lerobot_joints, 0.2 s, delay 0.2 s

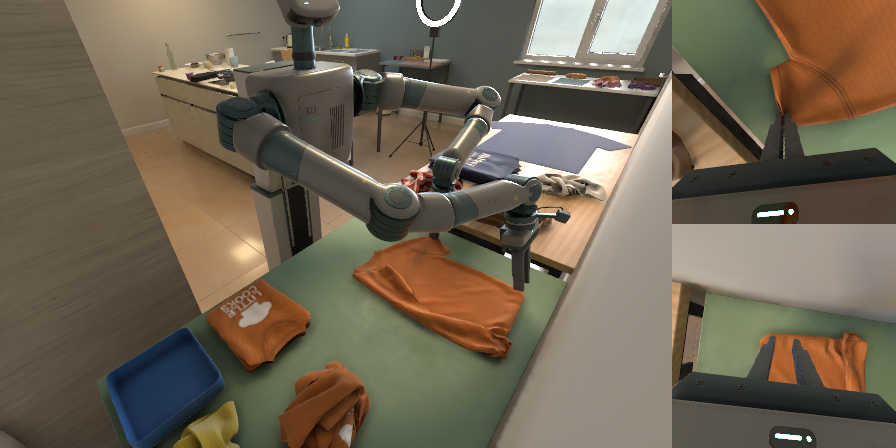R joints 71 -8 -82 60 51 -86 67, 713 136 82, 30 -5 -95, 0 -100 5, 32. L joints 78 53 -114 132 61 -71 58, 398 255 17, 0 0 -100, -47 -88 0, 4. Torso joints 718. Base. Camera 782 -616 699, -59 57 -57, 72 70 -4
{"right_j1.pos": 71.3, "right_j2.pos": -7.8, "right_j3.pos": -81.6, "right_j4.pos": 60.1, "right_j5.pos": 51.2, "right_j6.pos": -85.5, "right_j7.pos": 66.9, "right_grip.pos": 25, "left_j1.pos": 78.0, "left_j2.pos": 53.0, "left_j3.pos": -114.0, "left_j4.pos": 132.1, "left_j5.pos": 60.8, "left_j6.pos": -71.1, "left_j7.pos": 57.7, "left_grip.pos": 3, "t1.pos": 718.4, "forward.pos": 0.0, "left.pos": 0.0, "turn_left.pos": 0.0}

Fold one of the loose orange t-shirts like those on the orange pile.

{"right_j1.pos": 70.2, "right_j2.pos": -8.1, "right_j3.pos": -80.6, "right_j4.pos": 59.2, "right_j5.pos": 50.8, "right_j6.pos": -82.3, "right_j7.pos": 67.0, "right_grip.pos": 25, "left_j1.pos": 78.0, "left_j2.pos": 53.0, "left_j3.pos": -114.0, "left_j4.pos": 132.2, "left_j5.pos": 60.8, "left_j6.pos": -71.1, "left_j7.pos": 57.7, "left_grip.pos": 5, "t1.pos": 718.2, "forward.pos": 0.2, "left.pos": 0.0, "turn_left.pos": 0.0}
